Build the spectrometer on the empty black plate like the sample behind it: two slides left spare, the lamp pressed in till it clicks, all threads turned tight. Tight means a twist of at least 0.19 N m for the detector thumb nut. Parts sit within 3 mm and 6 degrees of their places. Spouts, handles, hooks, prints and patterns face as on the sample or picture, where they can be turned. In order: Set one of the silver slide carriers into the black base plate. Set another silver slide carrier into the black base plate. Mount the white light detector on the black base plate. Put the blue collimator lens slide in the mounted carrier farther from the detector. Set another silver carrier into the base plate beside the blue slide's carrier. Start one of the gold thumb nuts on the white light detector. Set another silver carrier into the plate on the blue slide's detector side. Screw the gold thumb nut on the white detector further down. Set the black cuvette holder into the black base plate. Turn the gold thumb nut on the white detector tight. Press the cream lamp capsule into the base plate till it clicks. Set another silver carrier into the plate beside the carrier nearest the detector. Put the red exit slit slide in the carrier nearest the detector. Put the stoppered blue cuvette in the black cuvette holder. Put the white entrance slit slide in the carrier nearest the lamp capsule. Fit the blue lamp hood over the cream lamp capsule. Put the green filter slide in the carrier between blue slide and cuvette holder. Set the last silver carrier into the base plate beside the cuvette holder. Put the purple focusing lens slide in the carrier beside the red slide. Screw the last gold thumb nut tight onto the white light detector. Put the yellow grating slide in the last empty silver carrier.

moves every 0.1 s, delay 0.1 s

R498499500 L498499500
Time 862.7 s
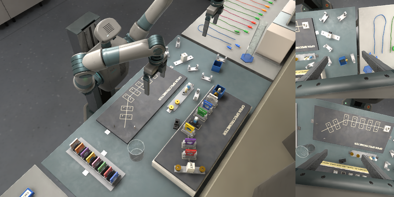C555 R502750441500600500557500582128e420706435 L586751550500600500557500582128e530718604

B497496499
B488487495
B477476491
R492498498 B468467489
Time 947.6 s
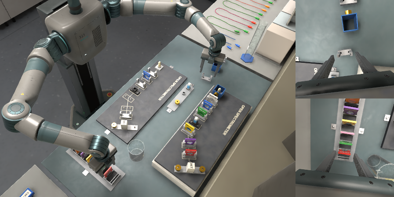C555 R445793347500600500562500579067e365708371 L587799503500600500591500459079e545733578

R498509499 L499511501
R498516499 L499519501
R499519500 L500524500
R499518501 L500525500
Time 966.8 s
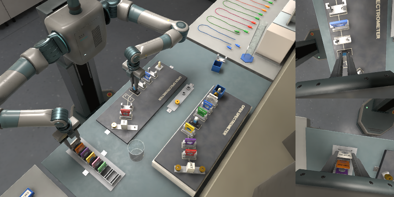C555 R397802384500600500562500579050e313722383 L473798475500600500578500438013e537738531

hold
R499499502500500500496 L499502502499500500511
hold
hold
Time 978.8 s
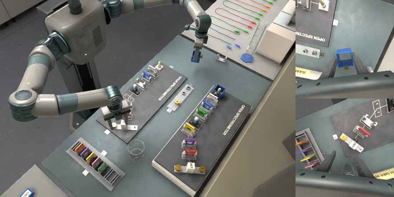C555 R455783398501600501590499543067e375696375 L567785525501600500530500595052e540727605

R473500437499483500500e468513496 L472499500500524500500
R473504437499482500500 L472499500500523500500
R473509438499482500500 L471499500500523500500
R474518440499483501500 L471499501500523500500
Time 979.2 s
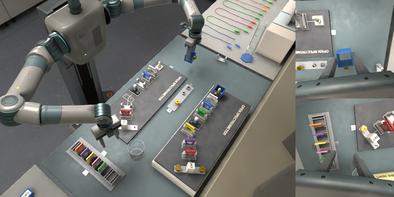C555 R446784376501600501580499561067e361701373 L558785525501600500556500583052e539727607

R476524444499483501500 L472499501500523500500
R482523458499486500500e495513498 L472499501500524501500
R488517473499489500500 L472499500500524501500
R494508487 L472499500500524501500
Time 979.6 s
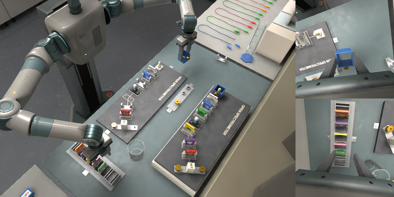C555 R438791356500600501566499575067e356707372 L548785524501600500577500564052e539728609

R498502495499497500500 L472499501500523500500
L472499501500523500500
R499499501 L472499501500523500500
L472499500500524500500
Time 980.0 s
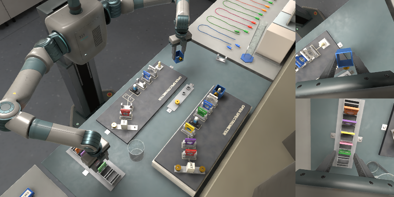C555 R436793353500600501562500579067e355708372 L539785524501600500592500540052e539728609

L472499500500524500500
L472499501500524501500
L472499501500523501500
L472500501500523500500e502497492
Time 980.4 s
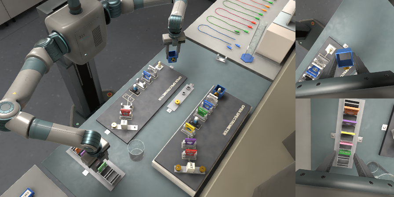C555 R436793353500600500562500579067e355708372 L529785524501600499599499512052e539729608

L472500501500523500500
L473499501500523500500
L474499501500524501500
L477499501500524500500
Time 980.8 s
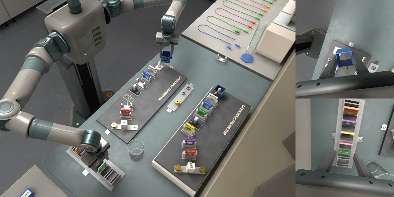C555 R436793353500600500562500579067e355707372 L520785524500600500599499484052e540728606

L481499501500524500500
L485501501500523500500
L489503501500523501500
L493507501500520501500
